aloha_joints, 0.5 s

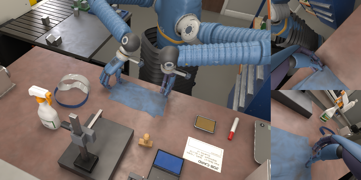R joints 115 -9 -93 92 -109 87 -88, 574 374 27, -3 -6 -100, 98 18 -4, 47, tips 15 11 145, 23 72 142, 6 74 142, -11 74 138. L joints 42 117 -30 135 126 -85 -111, 360 524 32, 25 23 -94, 70 63 34, 0, tips 15 -31 144, 22 -43 142, 7 -43 143, -10 -41 138. Torso joints 220. Camera 782 1090 769, -28 -63 -73, -93 37 4
[0.741, 2.037, -0.515, 2.357, 2.207, -1.482, -1.938, 0.00, 0.015, -0.031, 0.144, 0.022, -0.043, 0.142, 0.007, -0.043, 0.143, -0.010, -0.041, 0.138, 2.013, -0.159, -1.621, 1.613, -1.909, 1.525, -1.536, 0.40, 0.015, 0.011, 0.145, 0.023, 0.072, 0.142, 0.006, 0.074, 0.142, -0.011, 0.074, 0.138, 0.220]

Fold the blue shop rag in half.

[0.740, 2.036, -0.515, 2.356, 2.207, -1.482, -1.938, 0.00, 0.016, -0.048, 0.143, 0.020, -0.037, 0.138, 0.006, -0.037, 0.140, -0.010, -0.041, 0.138, 2.001, -0.161, -1.636, 1.617, -1.923, 1.516, -1.527, 0.41, 0.015, 0.009, 0.144, 0.023, 0.073, 0.142, 0.006, 0.072, 0.142, -0.011, 0.074, 0.138, 0.220]
